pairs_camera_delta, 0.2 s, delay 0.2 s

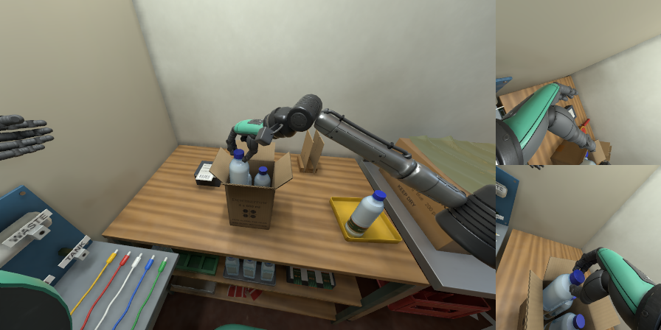R -24 -31 481, -24 65 72, -75 -60 28, 24, tips 15 27 124, 24 66 125, 6 65 125, -10 43 56, -22 42 51. L -429 -81 323, 76 -36 54, 60 9 -79, 96, tips 15 12 123, 21 -106 124, 4 -106 125, -13 -107 122, -28 -104 102. Base. Head 8 38. Camera 603, 0 -78 -63

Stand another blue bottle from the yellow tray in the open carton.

R: position x=+0 y=+65 z=+52 rotation rx=-0.6 ry=-0.3 rz=+0.4 grip=-15 thumb thumb_x=+3 thumb_y=+30 thumb_z=-12 index index_x=-2 index_y=-14 index_z=-4 middle middle_x=+0 middle_y=-13 middle_z=-5 ring ring_x=+0 ring_y=-1 ring_z=+0 little little_x=+0 little_y=+0 little_z=+0 | L: position x=+0 y=+0 z=-1 | base forward=+0 left=+0 turn_left=+0.0
